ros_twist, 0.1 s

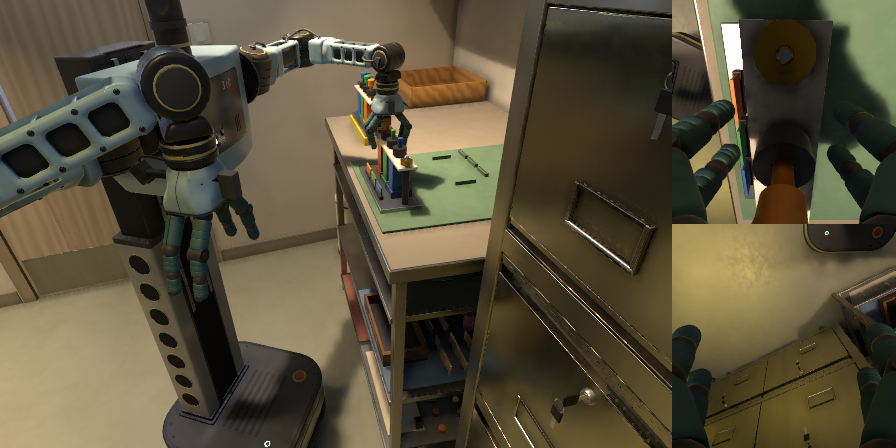R 302 -329 1093, 0 0 -100, 0 100 0, 112, tips 19 -66 131, 19 66 131, -19 66 131, -19 -66 131. L 372 405 985, 0 0 -100, 90 44 0, 68, tips 18 42 131, 19 -42 131, -19 -42 131, -19 42 131. Base. Camera 605 -694 1402, -29 80 -52, 95 31 -6

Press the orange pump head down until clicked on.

right_twist: {linear: {x: 0.000, y: 0.000, z: 0.000}, angular: {x: 0.00, y: 0.00, z: 0.00}}
right_gripper: {position: 0.112}
right_thumb: {thumb_x: 0.000, thumb_y: 0.000, thumb_z: 0.000}
right_index: {index_x: 0.000, index_y: 0.000, index_z: 0.000}
right_middle: {middle_x: 0.000, middle_y: 0.000, middle_z: 0.000}
right_ring: {ring_x: 0.000, ring_y: 0.000, ring_z: 0.000}
left_twist: {linear: {x: -0.003, y: -0.004, z: -0.022}, angular: {x: 0.00, y: 0.00, z: 0.00}}
left_gripper: {position: 0.068}
left_thumb: {thumb_x: 0.000, thumb_y: 0.000, thumb_z: 0.000}
left_index: {index_x: 0.000, index_y: 0.000, index_z: 0.000}
left_middle: {middle_x: 0.000, middle_y: 0.000, middle_z: 0.000}
left_ring: {ring_x: 0.000, ring_y: 0.000, ring_z: 0.000}
cmd_vel: {linear: {x: 0.000, y: 0.000}, angular: {z: 0.00}}
